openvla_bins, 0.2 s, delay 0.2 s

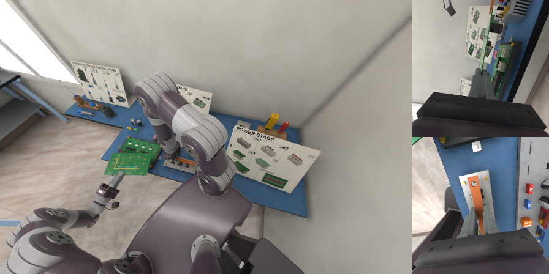R -173 121 785, 0 54 84, 27 -81 52, 17. L -454 198 739, 38 -78 49, -1 53 85, 2. Base. Head -49 57. Camera 845, 0 -54 -84

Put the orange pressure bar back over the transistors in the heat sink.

128 128 128 128 128 128 1 128 128 128 128 128 128 0 128 128 128 128 128
